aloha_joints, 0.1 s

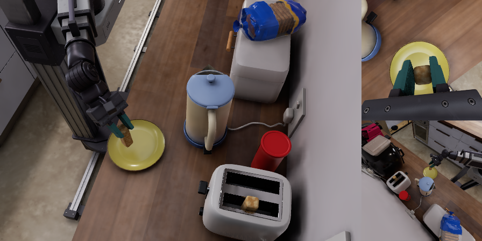R joints 66 28 29 29 -55 -44, 348 -481 137, 60 -35 -72, -51 -86 0, 28. Torso joints 699. Base. Camera 593 -875 878, -10 52 -85, 98 19 0
[1.146, 0.028, 0.029, 0.505, -0.967, -0.771, 0.29, 0.699, 0.000, 0.000, 0.000]

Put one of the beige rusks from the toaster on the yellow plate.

[1.146, 0.028, 0.028, 0.509, -0.965, -0.773, 0.26, 0.671, 0.000, 0.000, 0.000]
